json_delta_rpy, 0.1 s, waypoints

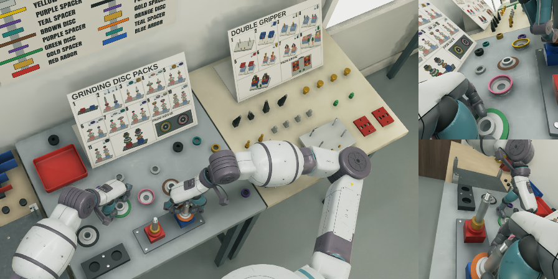R 562 -58 72, -18 3 -98, 50 86 -6, 13, tips 25 34 133, 27 79 136, 8 56 78. L 700 113 4, -15 -9 -98, -51 86 0, 20, tips 24 -30 133, 25 -86 135, 9 -54 93. Base. Camera 86 334 1676, 36 -33 -87, -50 -86 11

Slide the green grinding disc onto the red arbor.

{"right": {"grip": 0.14, "thumb": {"thumb_x": -0.1, "thumb_y": -2.4, "thumb_z": 0.1}, "index": {"index_x": -0.2, "index_y": 1.8, "index_z": 0.0}, "middle": {"middle_x": 0.0, "middle_y": 0.0, "middle_z": -0.1}}, "left": {"position": {"x": 0.4, "y": 0.6, "z": -1.1}, "rotation": {"roll": 0.2, "pitch": 0.1, "yaw": -0.5}, "grip": 0.12, "thumb": {"thumb_x": -0.1, "thumb_y": -0.9, "thumb_z": 0.0}, "index": {"index_x": 0.3, "index_y": 6.3, "index_z": 0.0}, "middle": {"middle_x": 0.0, "middle_y": -0.5, "middle_z": -0.3}}, "base": {"forward": -0.1, "left": 0.1, "turn_left": 0.0}}
